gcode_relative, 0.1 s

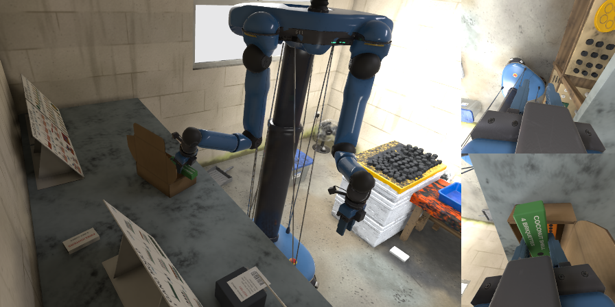R 147 -501 971, -38 -21 -90, 76 -62 -18, 40. L 468 132 936, 0 0 -100, 53 -85 -1, 36. Base. Camera 1266 -394 1739, -85 8 -52, 4 100 8

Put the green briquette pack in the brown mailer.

T1 G91 G1 X-21.2 Y-13.4 Z1.6 A0.1 B-1.7 C-0.8 S29.8
